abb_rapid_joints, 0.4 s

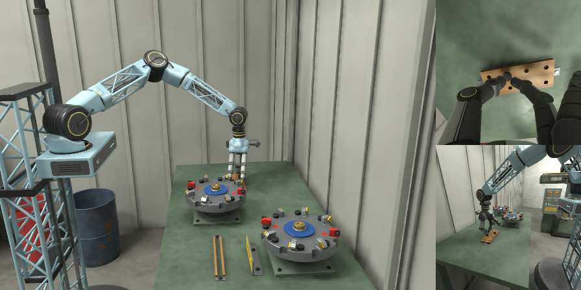R joints -56 67 -51 87 60 55 89, 745 321 914, 1 0 -100, -21 -98 0, 8, tips 0 -17 176, 30 125 157, 0 14 178, -30 125 157. Torso joints 625. Base. Camera 631 -1371 1595, 0 95 -31, 100 -1 -3
MoveAbsJ [-56.1,67.5,-50.9,86.8,60.3,55.5,88.6], vmax, fine, tool0;
g_MoveTo 7.9;
Set_thumb [0.0,-17.0,176.0];
Set_index [30.3,124.5,157.2];
Set_middle [0.0,14.2,178.2];
Set_ring [-30.3,124.6,156.8];
Set_torso [624.8];
Set_base [0.0,0.0,0.0];

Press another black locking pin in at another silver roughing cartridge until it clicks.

MoveAbsJ [-55.7,68.2,-50.2,86.5,60.7,54.7,88.3], vmax, fine, tool0;
g_MoveTo 0.0;
Set_thumb [0.0,-11.9,176.0];
Set_index [30.3,124.9,157.0];
Set_middle [0.0,7.7,178.3];
Set_ring [-30.3,124.2,157.2];
